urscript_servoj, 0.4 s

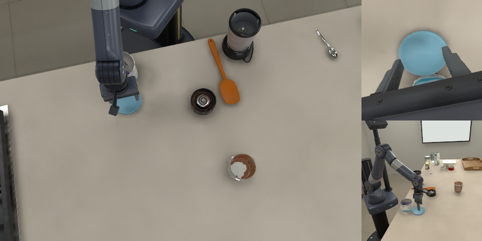R joints -33 38 86 0 55 -13, 448 252 955, 0 0 -100, 71 -70 0, 70. Torso joints 532. Camera 651 597 1943, -23 -14 -96, -53 85 0
servoj([-0.5754, 0.6620, 1.5072, -0.0005, 0.9681, -0.2189])
rq_move(92)
set_torso([0.532])

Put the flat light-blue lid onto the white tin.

servoj([-0.5749, 0.6892, 1.5245, 0.0014, 0.9164, -0.2135])
rq_move(1)
